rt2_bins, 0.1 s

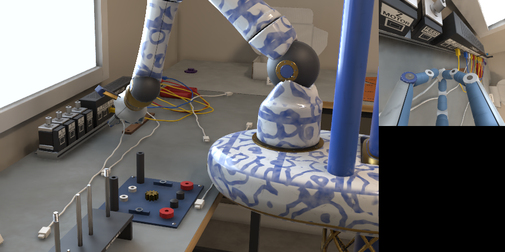R 545 -196 65, 53 -65 -54, -51 -75 41, 11, tips 0 -16 145, 8 5 143, -13 9 146. Base. Camera -47 1205 527, 26 -92 -31, -96 -28 2

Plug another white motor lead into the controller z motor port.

0 126 124 129 127 127 142 255 128 128 128 128 128 128 128 128 128 128 128 128
